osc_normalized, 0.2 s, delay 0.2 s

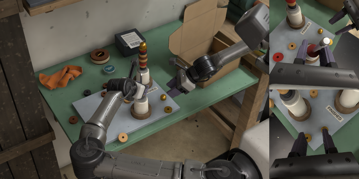R 572 5 902, 39 59 -71, 83 -56 0, 40. L 599 137 957, 34 -71 -62, -90 -43 0, 32. Base. Camera -318 708 1989, 62 -37 -69, -52 -85 -1

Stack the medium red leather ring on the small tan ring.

[0.000, 0.000, 0.000, 0.000, 0.000, 0.000, 0.15, 0.000, 0.006, -0.008, 0.000, 0.000, 0.000, -0.25, 0.000, 0.000, 0.000]
